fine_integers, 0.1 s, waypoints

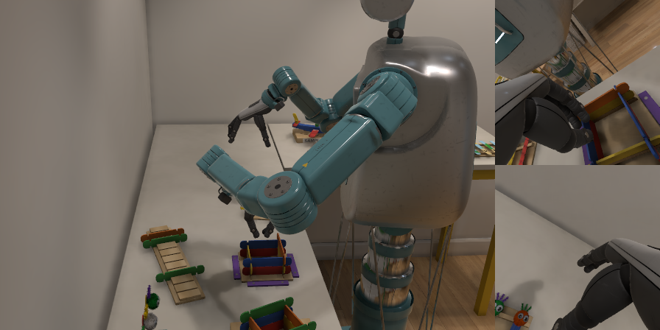R 457 -122 952, 0 0 -100, 100 0 0, 96, tips 15 -12 123, 21 106 124, 4 106 125. L 321 225 851, -5 0 -100, 84 55 -4, 9, tips 15 -34 125, 24 -59 125, 7 -59 126. Base. Camera 56 1287 1508, 25 -88 -40, -96 -28 2
45658,-12203,95170,-22212,-22216,12,9600,1502,-1200,12308,2122,10562,12425,404,10632,12533,32130,22499,85085,-14720,-27258,401,928,1521,-3447,12455,2363,-5851,12507,656,-5899,12569,0,0,0

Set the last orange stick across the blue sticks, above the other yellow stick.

45688,-12141,95169,-22209,-22216,13,9600,1500,-1198,12309,2123,10560,12426,403,10630,12534,40223,22168,84590,-7626,-30147,764,951,1457,-3425,12458,2362,-5849,12516,654,-5905,12566,-15,24,1
